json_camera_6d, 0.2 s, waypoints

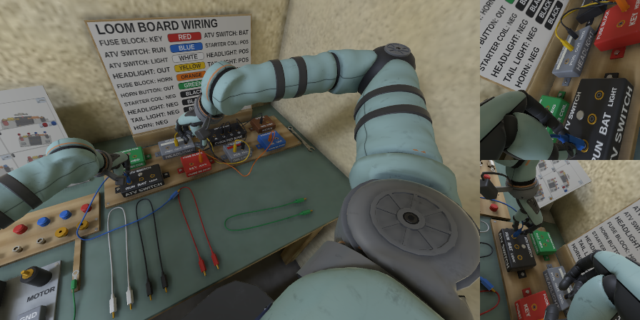R -122 -42 499, -6 68 73, -85 -42 32, 13, tips 15 22 90, 14 57 91, 6 37 62. L -344 49 578, -16 66 73, -3 74 -68, 0, tips 11 -30 104, 13 -48 105, 6 -37 53. Base. Head -38 43. Camera 547, 5 -68 -73
{"right": {"position": [-0.122, -0.042, 0.499], "rotation": [-0.525, 0.604, -0.600, -0.849, -0.419, 0.321], "gripper": 0.013, "thumb": [0.015, 0.022, 0.090], "index": [0.014, 0.057, 0.091], "middle": [0.006, 0.037, 0.062]}, "left": {"position": [-0.344, 0.049, 0.578], "rotation": [0.986, 0.133, 0.095, -0.034, 0.737, -0.675], "gripper": 0.000, "thumb": [0.011, -0.030, 0.104], "index": [0.013, -0.048, 0.105], "middle": [0.006, -0.037, 0.053]}, "base": [0.000, 0.000, 0.000], "head": [-0.662, 0.751]}

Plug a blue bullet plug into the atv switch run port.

{"right": {"position": [-0.123, -0.041, 0.500], "rotation": [-0.523, 0.600, -0.605, -0.850, -0.417, 0.321], "gripper": 0.013, "thumb": [0.015, 0.021, 0.090], "index": [0.014, 0.057, 0.091], "middle": [0.006, 0.037, 0.061]}, "left": {"position": [-0.346, 0.059, 0.587], "rotation": [0.986, 0.134, 0.096, -0.034, 0.736, -0.676], "gripper": 0.000, "thumb": [0.016, -0.061, 0.088], "index": [0.019, -0.019, 0.088], "middle": [0.006, -0.038, 0.053]}, "base": [0.000, 0.000, 0.000], "head": [-0.661, 0.751]}
